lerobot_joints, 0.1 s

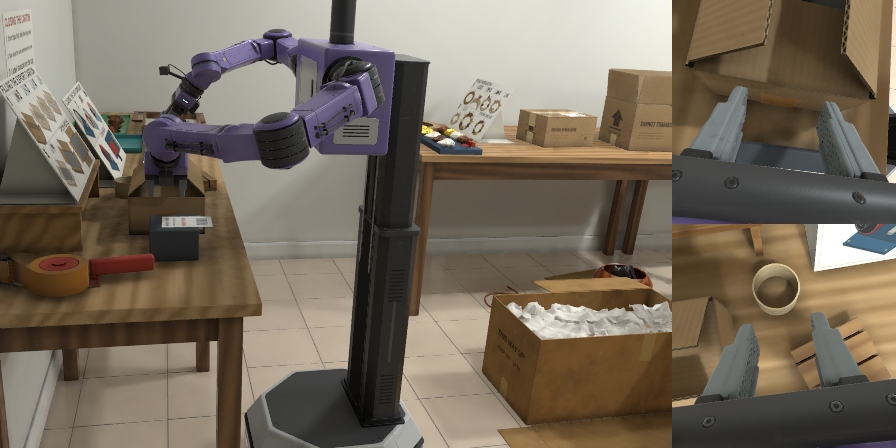R joints 150 82 23 135 34 78 36, 478 -332 213, 57 -13 -81, -3 -99 14, 47. L joints 69 49 96 105 85 61 -62, 474 51 130, -1 -64 -76, -100 2 0, 61. Torso joints 794. Base. Camera 486 1671 589, -25 -92 -31, -97 24 6
{"right_j1.pos": 149.8, "right_j2.pos": 82.1, "right_j3.pos": 23.4, "right_j4.pos": 135.0, "right_j5.pos": 33.6, "right_j6.pos": 77.9, "right_j7.pos": 36.3, "right_grip.pos": 50, "left_j1.pos": 68.8, "left_j2.pos": 48.9, "left_j3.pos": 95.6, "left_j4.pos": 105.0, "left_j5.pos": 85.1, "left_j6.pos": 61.2, "left_j7.pos": -62.3, "left_grip.pos": 65, "t1.pos": 794.0, "forward.pos": 0.0, "left.pos": 0.0, "turn_left.pos": 0.0}

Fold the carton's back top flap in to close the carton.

{"right_j1.pos": 144.5, "right_j2.pos": 72.1, "right_j3.pos": 24.8, "right_j4.pos": 137.9, "right_j5.pos": 17.8, "right_j6.pos": 91.2, "right_j7.pos": 62.0, "right_grip.pos": 55, "left_j1.pos": 65.8, "left_j2.pos": 46.3, "left_j3.pos": 93.8, "left_j4.pos": 101.6, "left_j5.pos": 84.2, "left_j6.pos": 57.7, "left_j7.pos": -63.2, "left_grip.pos": 65, "t1.pos": 794.0, "forward.pos": 0.0, "left.pos": 0.0, "turn_left.pos": 0.0}
